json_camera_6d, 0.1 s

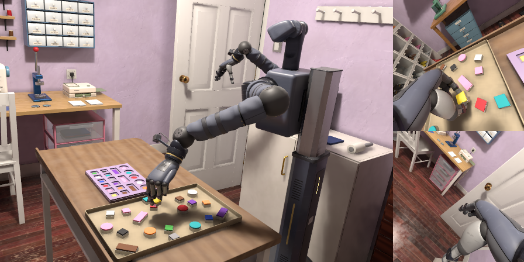R 161 -294 1967, -8 95 30, -73 -26 63, 96, tips 15 -12 123, 21 106 124, 4 106 125, -13 107 122, -28 104 102. L -132 223 1102, -8 95 30, 59 -20 78, 11, tips 15 -28 124, 15 -64 126, 6 -44 68, -9 -40 60, -21 -39 54. Camera 616, 8 -95 -30
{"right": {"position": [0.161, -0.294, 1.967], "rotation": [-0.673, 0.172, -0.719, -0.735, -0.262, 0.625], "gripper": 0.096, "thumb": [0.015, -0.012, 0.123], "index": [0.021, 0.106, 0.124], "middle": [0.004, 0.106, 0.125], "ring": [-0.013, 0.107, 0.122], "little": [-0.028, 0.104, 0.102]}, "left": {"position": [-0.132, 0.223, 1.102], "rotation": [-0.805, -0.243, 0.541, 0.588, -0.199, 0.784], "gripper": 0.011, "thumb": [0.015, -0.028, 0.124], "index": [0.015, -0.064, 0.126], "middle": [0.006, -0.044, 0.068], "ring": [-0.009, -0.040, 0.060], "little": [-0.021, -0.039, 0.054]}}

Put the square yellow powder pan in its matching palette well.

{"right": {"position": [0.161, -0.294, 1.967], "rotation": [-0.674, 0.171, -0.718, -0.734, -0.262, 0.626], "gripper": 0.096, "thumb": [0.015, -0.012, 0.123], "index": [0.021, 0.106, 0.124], "middle": [0.004, 0.106, 0.125], "ring": [-0.013, 0.107, 0.122], "little": [-0.028, 0.104, 0.102]}, "left": {"position": [-0.173, 0.204, 1.122], "rotation": [-0.750, -0.259, 0.609, 0.657, -0.176, 0.733], "gripper": 0.000, "thumb": [0.016, -0.040, 0.121], "index": [0.017, -0.053, 0.122], "middle": [0.006, -0.044, 0.065], "ring": [-0.009, -0.041, 0.058], "little": [-0.021, -0.040, 0.053]}}
